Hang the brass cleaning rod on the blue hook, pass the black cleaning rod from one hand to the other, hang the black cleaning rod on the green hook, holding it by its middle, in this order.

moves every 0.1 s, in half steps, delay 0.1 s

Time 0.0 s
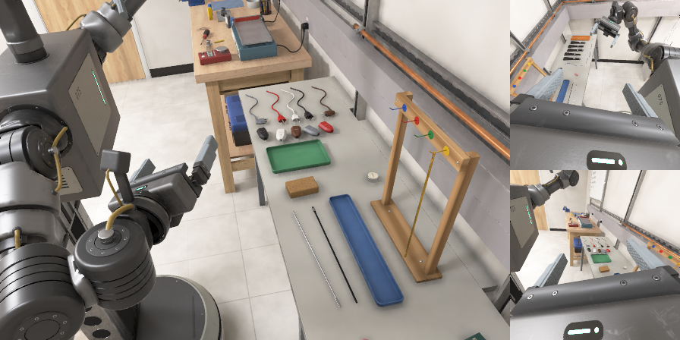C539 R464580366514507599592462490110e414627294 L444544445531549419406528482110e435539554

hold
R500502500 L500502500
R500510500e500510500 L500510500e500510500
R500522500e500522500 L500522500e500522500
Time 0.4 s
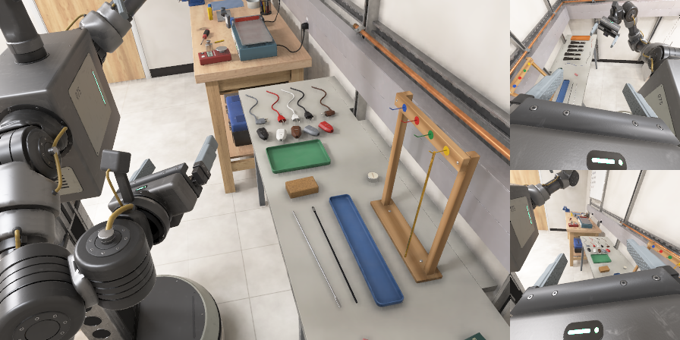C539 R464580366514507599592462490110e414627294 L444544445531549419406529482110e435539554

R500532500e500534500 L500534500e500534500
R500542500e500540500 L500542500e500542500
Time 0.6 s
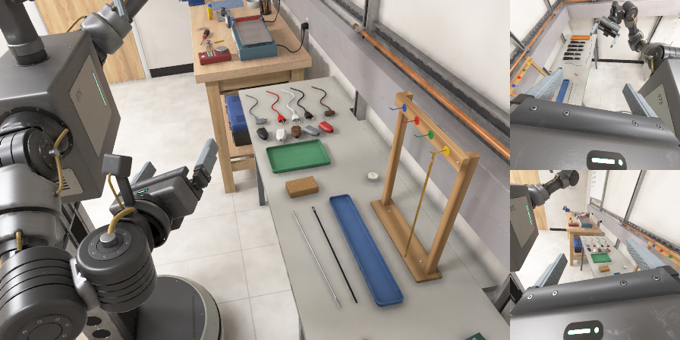C539 R464582366514507599592462490110e414629294 L444546445531549419406528482110e435541554

R500550500e498550501 L500552500e502548501
R499554502e498552501 L499554502e502550501
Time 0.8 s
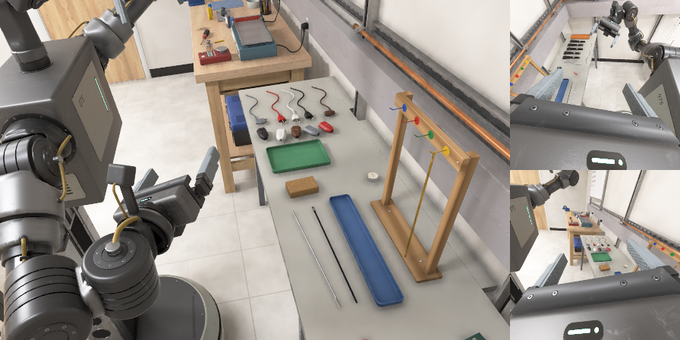C539 R464586366514507599592462490110e414633294 L444550445531550419406528482110e435545554

R499550502e498548501 L499550502e502548501
R500546500e498546499 L500546500e502546501
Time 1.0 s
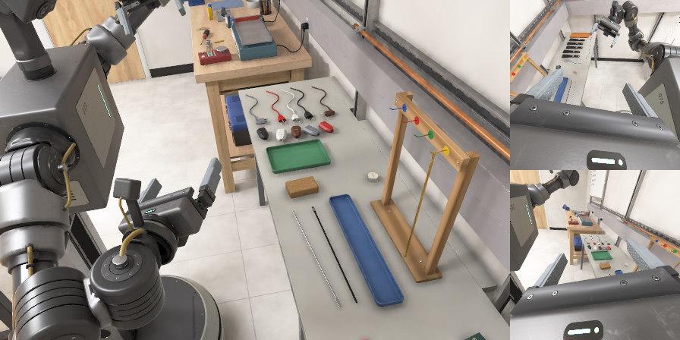C539 R464590366514507599592462490110e413638294 L444554445531550419406528482110e435550554

R500546500e500546500 L500546500e500546500
R500546500e500546500 L500546500e500546500
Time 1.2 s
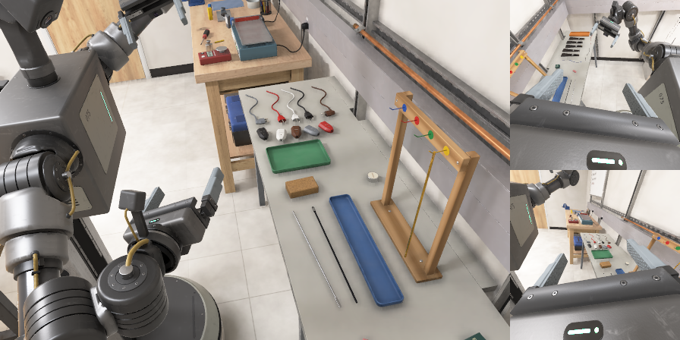C539 R464597366514507599592462490110e413643294 L444561445531549419406528482110e436555555

R500542500e502544501 L500542500e498542499
R500544500e500544500 L500542500e500544500
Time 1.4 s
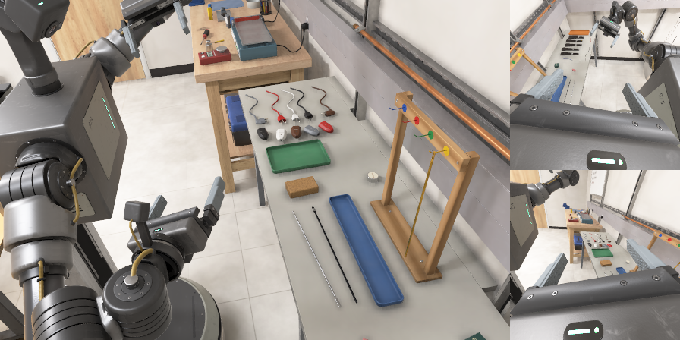C539 R464601366514507599592462490110e413647294 L444565445531549419406528482110e436559555

R500542500e500542500 L499542502e500544500
R500544500e498544499 L499544502e500544500
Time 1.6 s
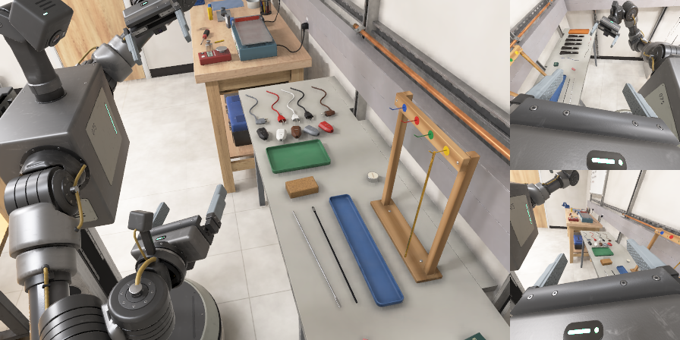C539 R464604366514507599592462490110e413652294 L444568445531549419406528482110e436564554

R500542500e500542500 L500542500e500542500
R499540502e500542500 L500540500e498540499
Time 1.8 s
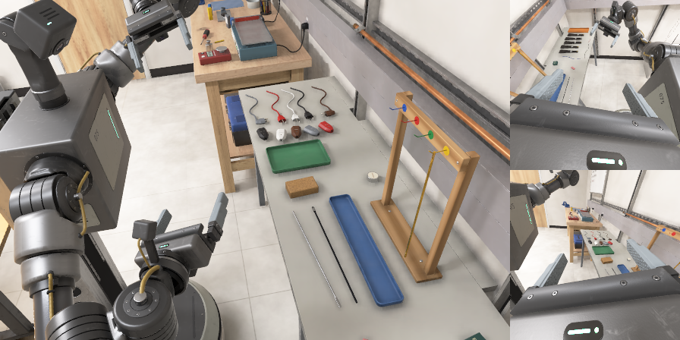C539 R464610366514507599592462490110e413656294 L444574445531549419406528482110e436568555

R498540501e500542500 L498542499e500542500
R498544499e500544500 L498544499e500544500
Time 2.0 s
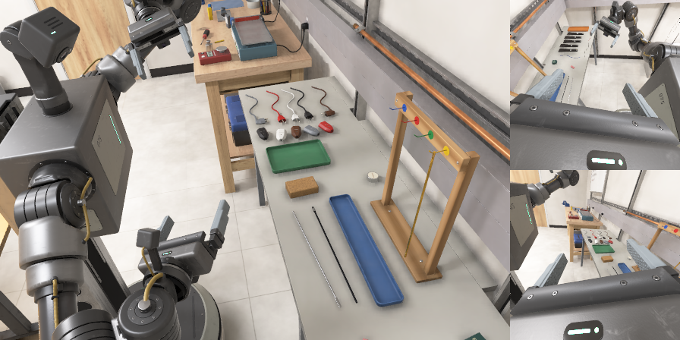C539 R464613366514507599592462490110e413660294 L444577445531549419406528482110e436572555

R500544500e500544500 L500544500e500544500
R500544500e500544500 L500544500e500544500
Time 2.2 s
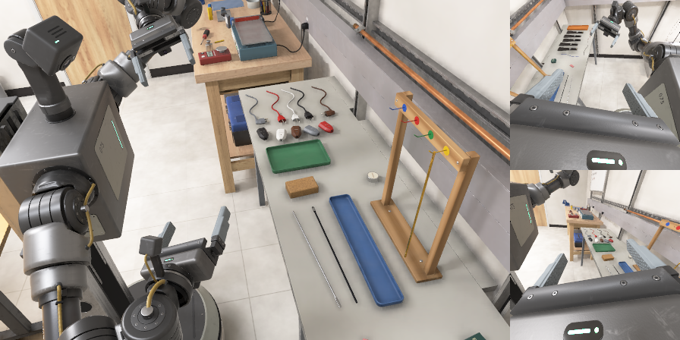C539 R464619366514507599592462490110e413665294 L444583445531549419406528482110e436577555

R500544500e500544500 L500544500e500544500
R500544500e500544500 L499544502e500544500
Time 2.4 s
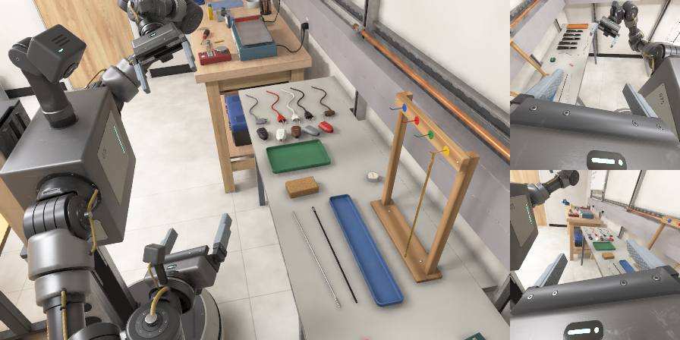C539 R464622366514507599592462490110e413669294 L444586445531549419406528482110e436581555

R500542500e500542500 L499542502e500544500
R500540500e502540499 L500540500e500542500
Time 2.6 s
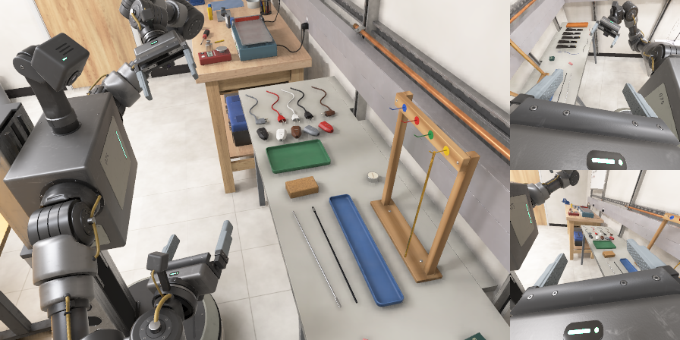C539 R464628366514507599592462490110e413674294 L444591445531549419406528482110e436586555

R500534500e505536497 L500534500e497538497
R500524500e505528497 L500524500e497530497
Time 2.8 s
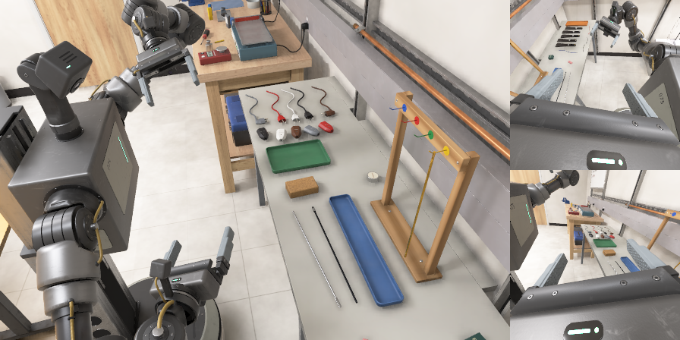C539 R464632366514507599592462490110e413678294 L444595445531549419406528482110e436590555

R500512500 L500512500e498516499
hold
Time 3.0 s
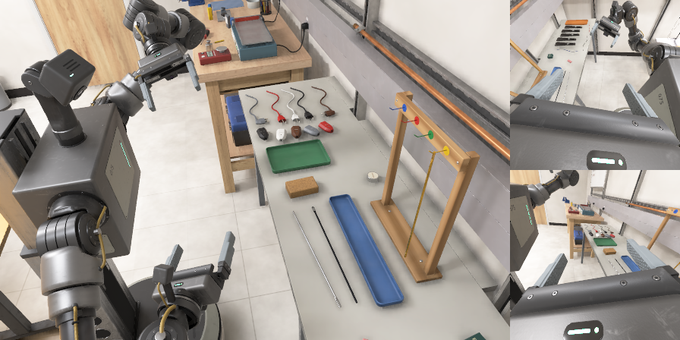C539 R464634366514507599592463490110e414681294 L444598445531550419406528482110e435593554

hold
hold
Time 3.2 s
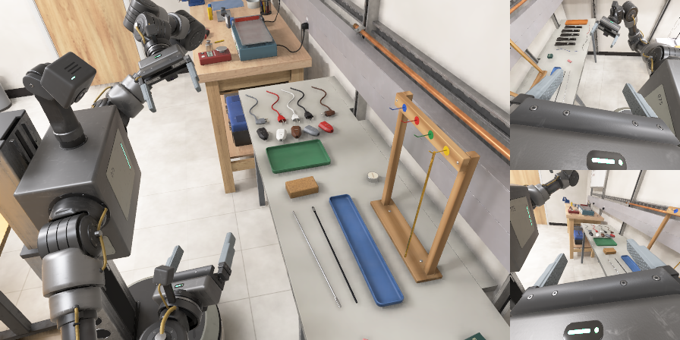C539 R464635366514507599592462490110e414681294 L444599445531549419406528482110e435594554

hold
R528498512501510504495
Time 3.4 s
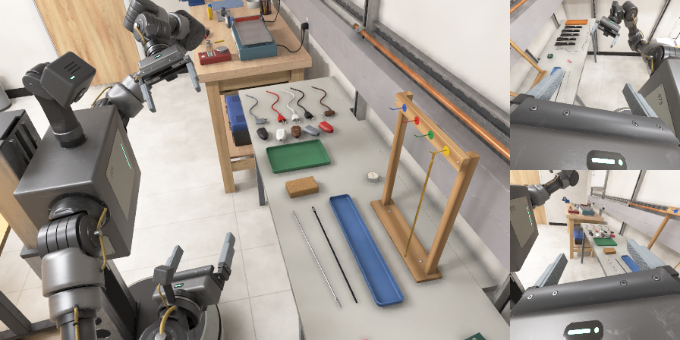C539 R464635366514507599592462490110e414681294 L444599445531549419406528482110e435594554

R556496521502520509488
R582494528501530511500
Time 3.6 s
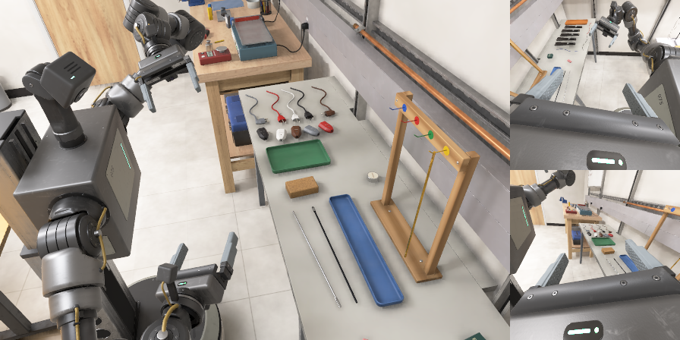C539 R466635366516507598592463487105e414681294 L444599445531549419406528482110e435594554

R597494532501534513492
R603492534503538513500
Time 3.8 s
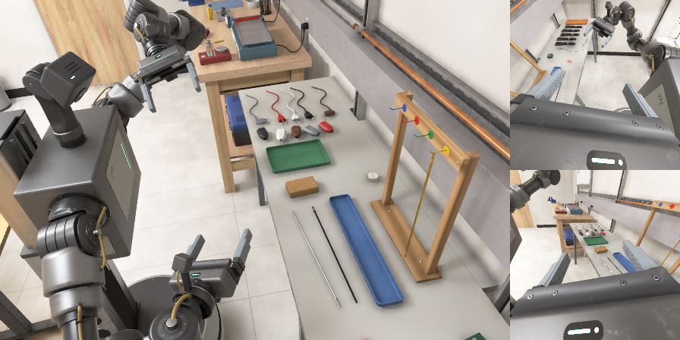C539 R476634370528508596592468476091e417679294 L444599445531550419406528482110e435594554

R605492532503540513493
R603492532503540513500
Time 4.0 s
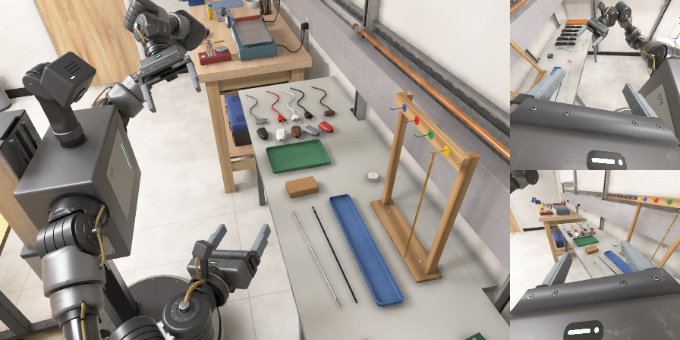C539 R484633373536509593590471468090e420676294 L444599445531550419406528482110e435594554

R601492531503538513493e556458509
R603492532502538515500e570464519
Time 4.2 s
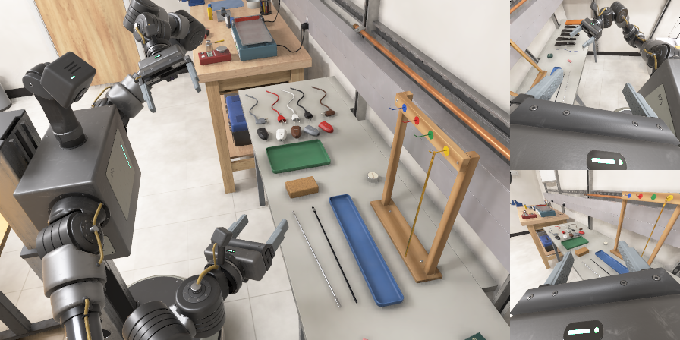C539 R494633376547510588586475456083e424672293 L444599445531550419406528482110e435594554

R603492532502540515493
R602494529503540513500
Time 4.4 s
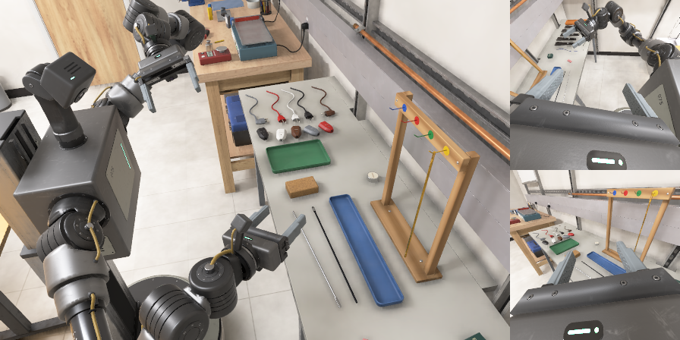C539 R507632380560513579580481443070e431668295 L444599445531550419406529482110e435594554

R599492531503538513492
R599494531503538513500
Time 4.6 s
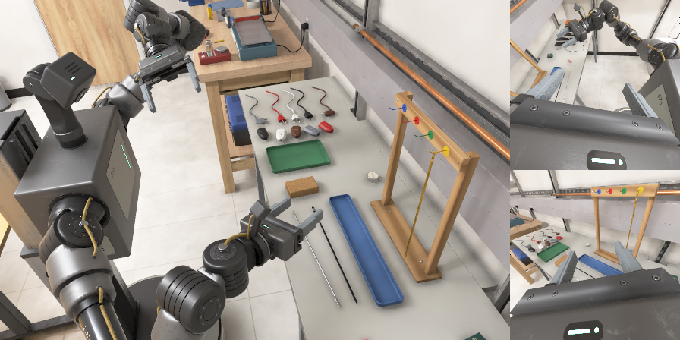C539 R517631383569515571572485432062e439665299 L444599445531550419406528482110e435594554

R601492531503540513493
R599494531502540515500
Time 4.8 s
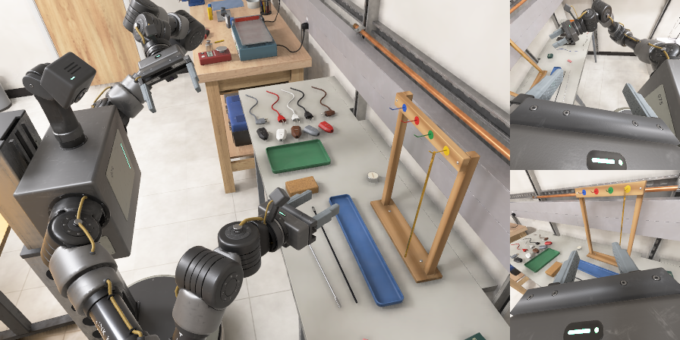C539 R527631386577518562564489424055e449663306 L444599445531550419406529482110e435594554

R597494530502538515493
R597494530500538515500
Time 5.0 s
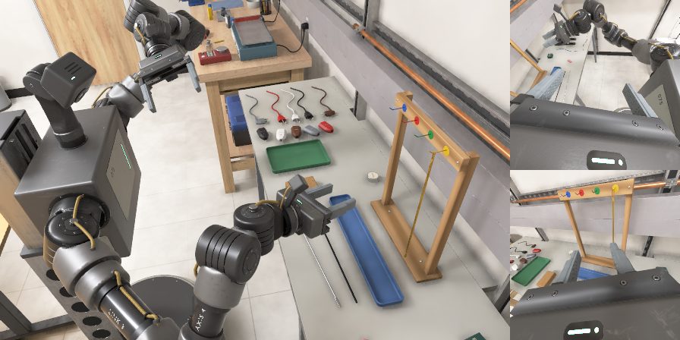C539 R534630388582520554556492418054e458660313 L444599445531550419406528482110e435594554

R597494530501538513492e566446580
R596494528501538513500
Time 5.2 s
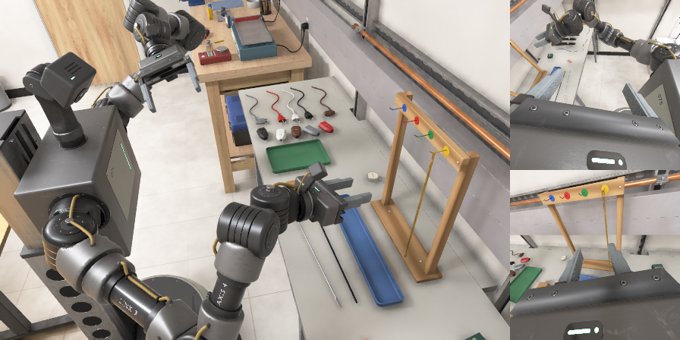C539 R546630392588525541543496410040e466656322 L444599445531550419406528482110e435594554

R594494527503538513496
R580496526501534513500
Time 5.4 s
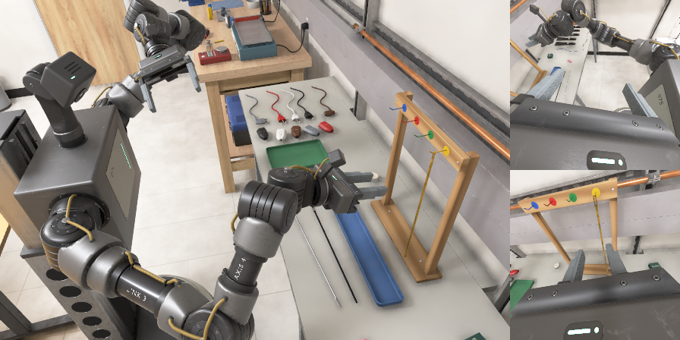C539 R554629394590528532534497406039e472650329 L444599445531550419406528482110e435594554

R563496521502528509500
R534496511501516504500
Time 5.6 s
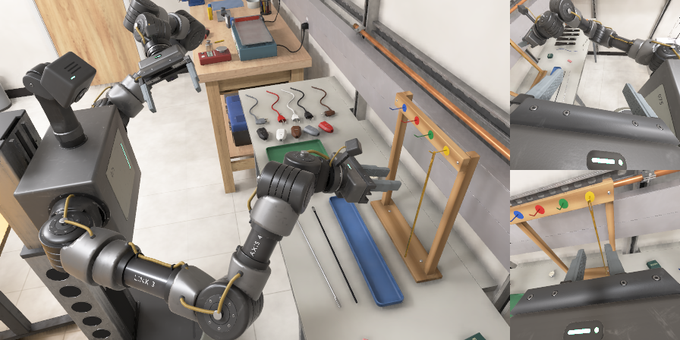C539 R564629397592533520521500402035e477646338 L444599445531549419406528482110e435594554

R512498503
R501498498500502500500
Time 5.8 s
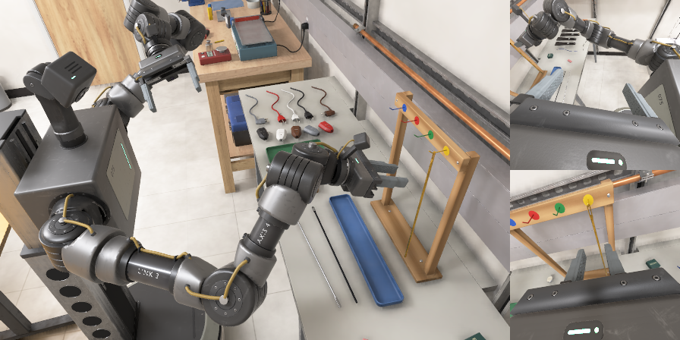C539 R567628398593534516517500401035e479643343 L444599445531549419406528482110e435594554

hold
hold
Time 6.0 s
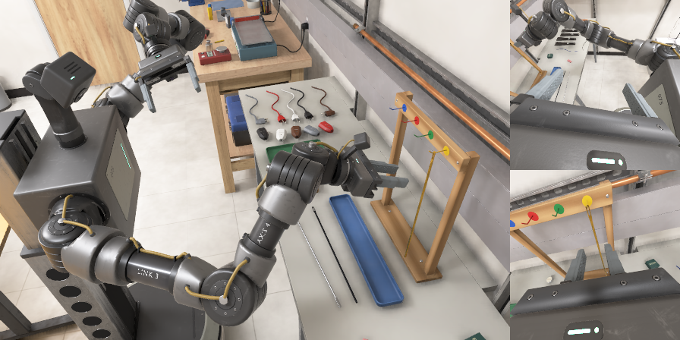C539 R567628398593534515516500401035e479643344 L444599445531550419406529482110e435594554

R520506503 L499500502
R540512505
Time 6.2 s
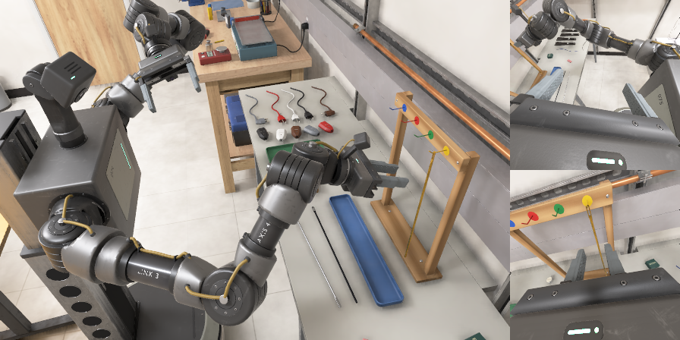C539 R567628398593534515516500401035e479643344 L444599445531549419406528482110e435594554

R558518507
R564516509500500500490
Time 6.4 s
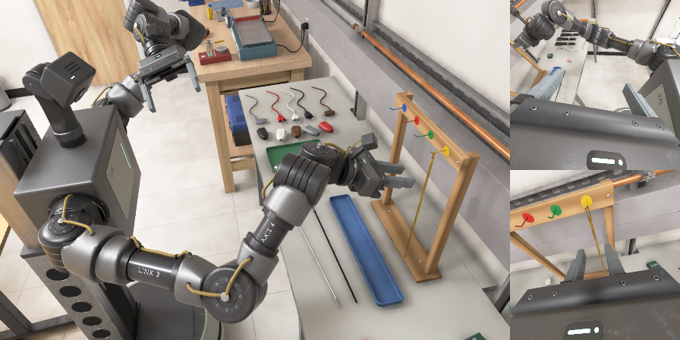C539 R571629398593534515516500401035e479643345 L444599445531549419406528482110e435594554

R562510508
R556502509498500499487
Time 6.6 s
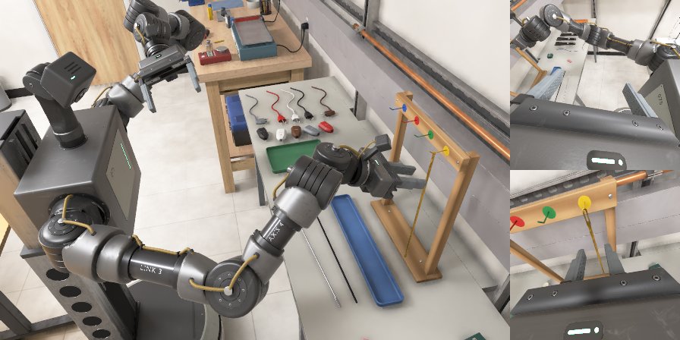C539 R579632399592535515516500401035e480643347 L444599445531550419406528482110e435594554

R544498508
R528498505501500498500
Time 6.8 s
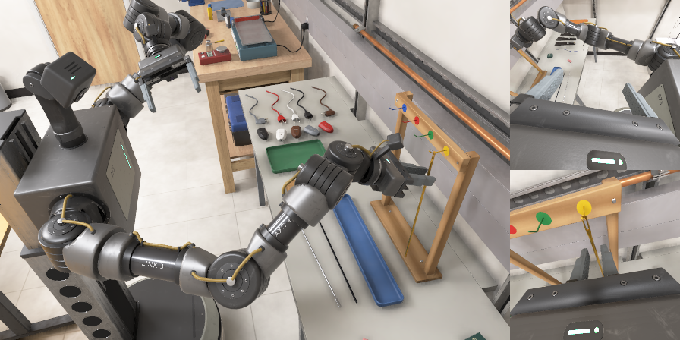C539 R584632400592535515516499401022e481642350 L444599445531549419406528482110e435594554

R514500502
hold
